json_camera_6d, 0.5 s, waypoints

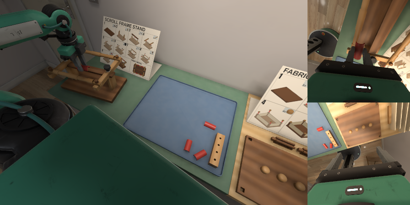R 501 108 247, 0 60 80, 80 48 -36, 110. L -333 -169 650, 0 59 81, 23 -78 58, 25. Base. Head 37 53. Camera 651, 0 -60 -80
{"right": {"position": [0.501, 0.108, 0.247], "rotation": [0.596, -0.639, 0.486, 0.803, 0.475, -0.360], "gripper": 0.110}, "left": {"position": [-0.333, -0.169, 0.650], "rotation": [-0.974, -0.180, 0.135, 0.225, -0.785, 0.577], "gripper": 0.025}, "base": [0.000, 0.000, 0.000], "head": [0.639, 0.921]}

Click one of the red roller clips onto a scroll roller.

{"right": {"position": [0.501, 0.108, 0.248], "rotation": [0.596, -0.639, 0.485, 0.803, 0.475, -0.360], "gripper": 0.110}, "left": {"position": [-0.359, -0.143, 0.669], "rotation": [-0.945, -0.263, 0.195, 0.328, -0.757, 0.566], "gripper": 0.001}, "base": [0.000, 0.000, 0.000], "head": [0.636, 0.921]}
